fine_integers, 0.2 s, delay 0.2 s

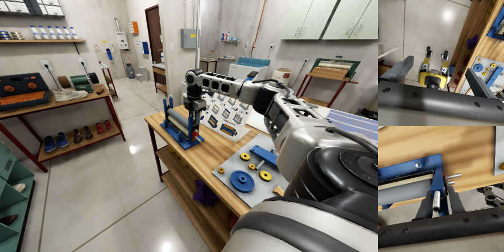R 502 -420 160, 0 0 -100, -100 6 0, 30. L 403 16 531, 0 0 -100, 0 -100 0, 110. Base. Head -40 34. Camera 108 -57 494, 63 -53 -56, -64 -77 0
50184,-41974,15977,21511,-22809,6,3020,40338,1555,53132,31404,12,18,11000,0,0,0,-6978,5997

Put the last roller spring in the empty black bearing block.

50173,-41996,18373,21502,-22811,-1,3020,40340,1553,53131,31403,13,22,11000,-19,0,0,-6971,5997
